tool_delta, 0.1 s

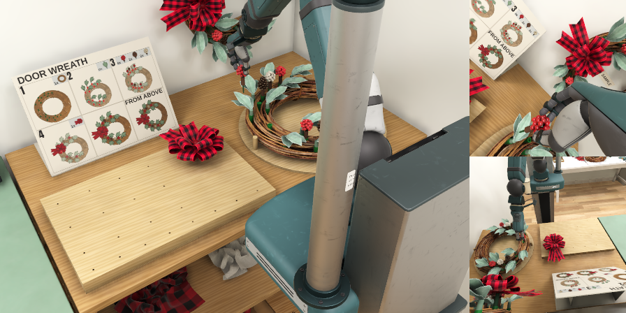R -2 728 1271, 12 99 5, -47 1 88, 26, tips 15 26 124, 24 67 126, 6 67 126. Base. Camera 940, -2 64 77, 100 3 0

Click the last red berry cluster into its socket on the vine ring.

R449527516500501510485t504538483i496477492m499480492 B500500500
